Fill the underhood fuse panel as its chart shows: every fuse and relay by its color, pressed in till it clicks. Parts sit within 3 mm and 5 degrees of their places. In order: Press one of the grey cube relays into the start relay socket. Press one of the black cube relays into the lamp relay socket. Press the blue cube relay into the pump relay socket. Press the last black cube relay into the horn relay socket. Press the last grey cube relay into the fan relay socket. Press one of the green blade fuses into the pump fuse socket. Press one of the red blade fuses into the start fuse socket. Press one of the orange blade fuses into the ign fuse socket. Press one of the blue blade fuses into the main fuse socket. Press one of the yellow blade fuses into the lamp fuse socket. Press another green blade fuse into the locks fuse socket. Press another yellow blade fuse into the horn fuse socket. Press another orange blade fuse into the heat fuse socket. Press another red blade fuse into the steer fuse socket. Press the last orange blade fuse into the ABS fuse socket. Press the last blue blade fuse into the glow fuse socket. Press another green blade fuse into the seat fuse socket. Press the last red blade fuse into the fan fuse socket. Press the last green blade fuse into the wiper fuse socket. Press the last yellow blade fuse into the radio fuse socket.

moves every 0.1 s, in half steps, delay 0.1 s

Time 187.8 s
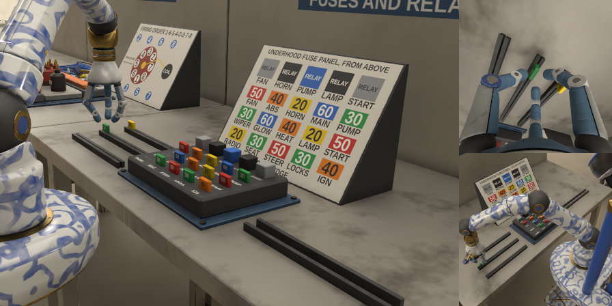C517 R423580582500600500580500559031t500476646i520512646m480512646e422491505

R501530498t500508500i493496500m506496500
R500522500t500512500i490494500m510494500
R498512499t500511500i491495500m510494500
R500504500t500504498i494496497m506496497
R500502500t500509494i488492492m512492492
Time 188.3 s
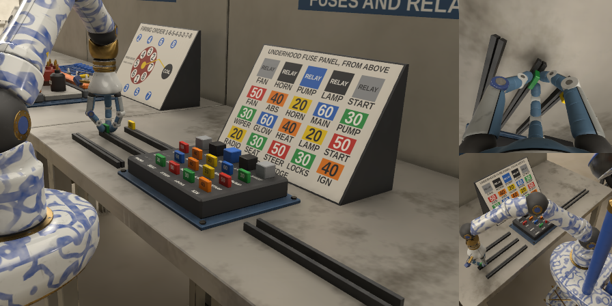C517 R423584582500600500580500559011t500486647i510507646m489507646e422492506

Rt500515491i482488487m517488487
Rt500516491i485489489m514490490
Ri486489489m514490490
Ri487489490
hold
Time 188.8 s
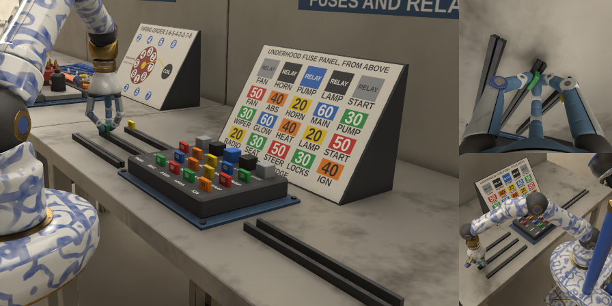C517 R423584582500600500580500559004t500487645i506506643m494506643e422492506

R500496500
R501488498
R501474498
R503454495
R509438487498500499500
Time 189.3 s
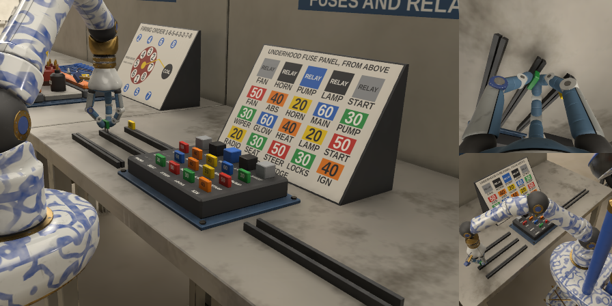C517 R423579582500600500580500559004t500487645i506506643m494506643e422490504

R522432467
R536438450
R547454433499500502500
R553472425
R556486420496500502500
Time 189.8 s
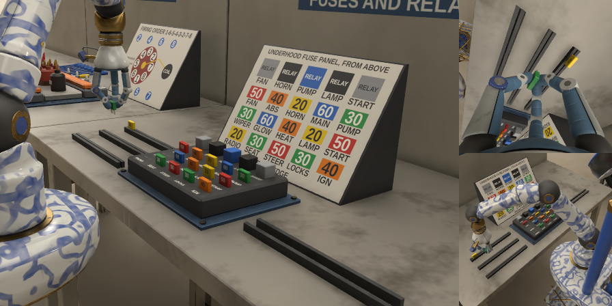C517 R433565568500600500580500560004t500487645i506506643m494506643e425479490

R556494420
R556500420
R556500420497500501500
R557500418
R557500418498500503500
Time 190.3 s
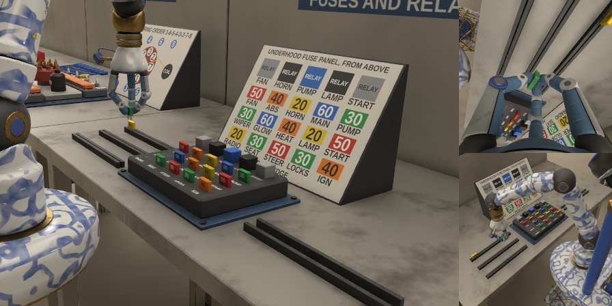C517 R448564546499600499580502560004t500487645i506506643m494506643e427471475

R555500419
R555498421497500501500
R556498420497500501500
R556500420
R556504420497500501500
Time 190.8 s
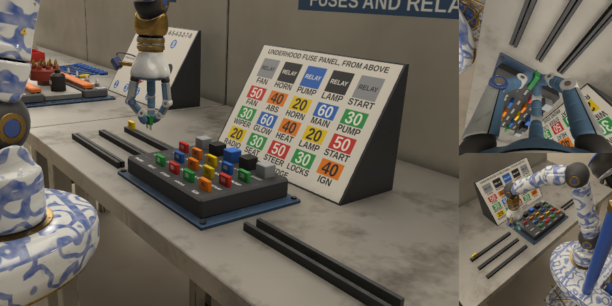C517 R464564525497600499580503560004t500487645i506506643m494506643e427467463

R553508425496500502500
R542516441
R526524462
R512522482
R504516493
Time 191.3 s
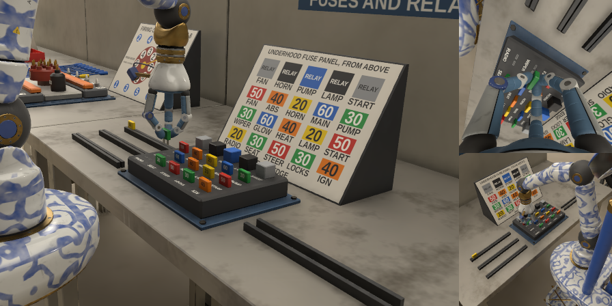C517 R473569511496600497580505560004t500487645i506506643m494506643e428466460

R501510498
hold
hold
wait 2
R499508502
R498514499
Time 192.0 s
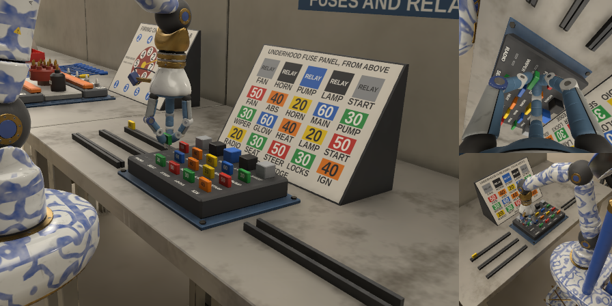C517 R473570511496600497580505560004t500487645i506506643m494506643e429466461

R498516499
R500514500
R500512500
R500512500
R500508500
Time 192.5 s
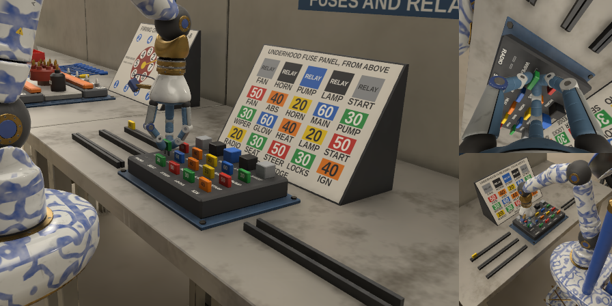C517 R473574511496600497580505560004t500487645i506506643m494506643e430467462

hold
hold
R500510500t500521488i480486483m519486484
R500518500t500522486i478485481m521485482
R500522500
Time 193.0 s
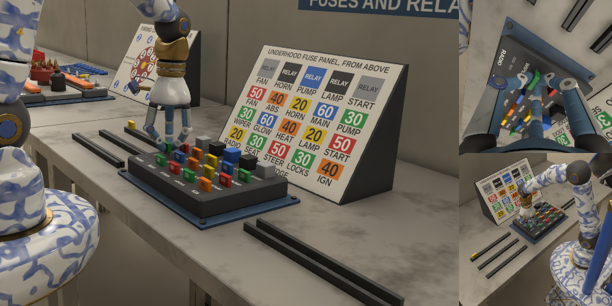C517 R473575511496600497580505560004t500487645i505506643m494506643e431467463

R500524500t500522487
hold
R502512501i479484482
R502504501
R500498500
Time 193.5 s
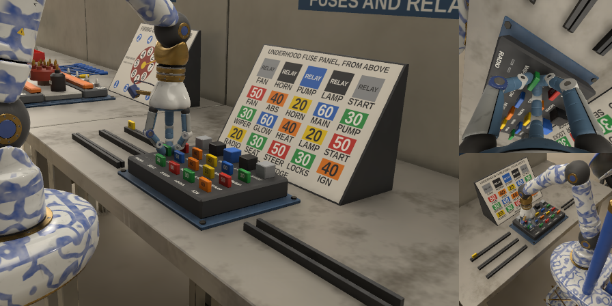C517 R473577511496600497580505560003t500488645i505506643m495506643e431468463

R500498500
R500498500
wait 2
Rt500512494i488491492m511492492
R502500501t500500499i499500500m501500500
Rt500499500i501500500m499500500
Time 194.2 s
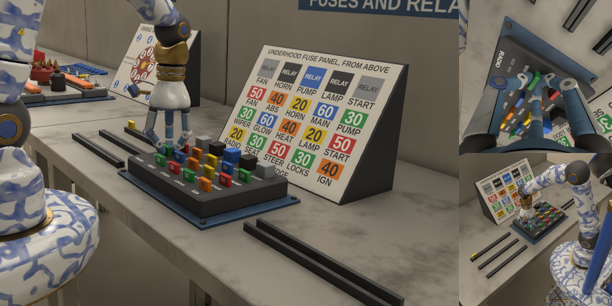C517 R473577511496600497580505560006t500486645i506507644m494507643e431467463

Rt500499500i501501500m499501500
Rt500499499i502501499m499501499
Rt500498500m498501500
R500498500t500493500i509504501m492503501
R500490500t500491501i510504503m490503503
R500474500t500495501i510503503m491503503
R497460505m494502502
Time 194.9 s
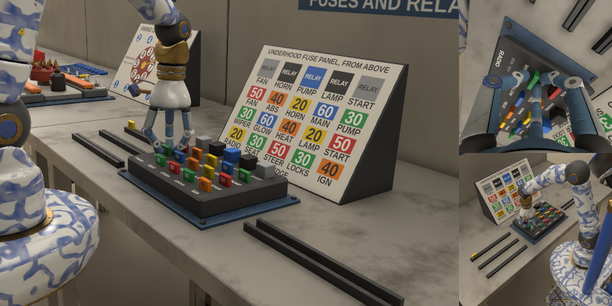C517 R473574511496600497580505560026t500476646i516511645m484510645e430467462

R486456529i504501501m496501501
R475462558
R468478580
R464492589501500498500
R461498594
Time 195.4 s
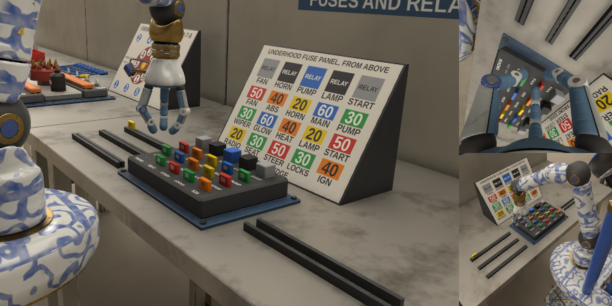C517 R467566525496600497580505560030t500477646i520512646m480511646e429468467

R461500594
R461500594503500499500
R461500594
R460500596504500498500
R461502594
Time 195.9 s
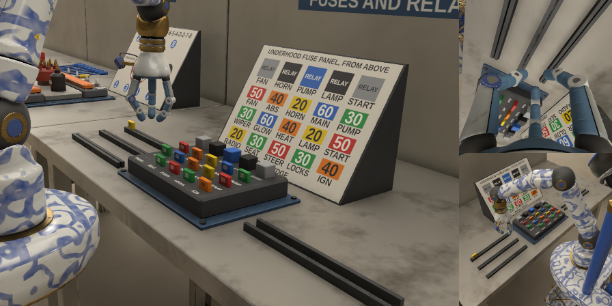C517 R457566550497600497580504560030t500477646i520512646m480511646e431475482

R461500594
R461500594
R461502594502500497500
R461502594
R461508594
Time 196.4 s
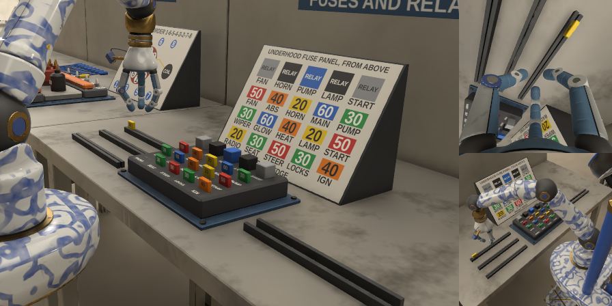C517 R446566575499600498580502559030t500477646i520512646m480511646e430488501

R464516589
R472526568504498498500
R483534544
R494528520
R500522507503500499500
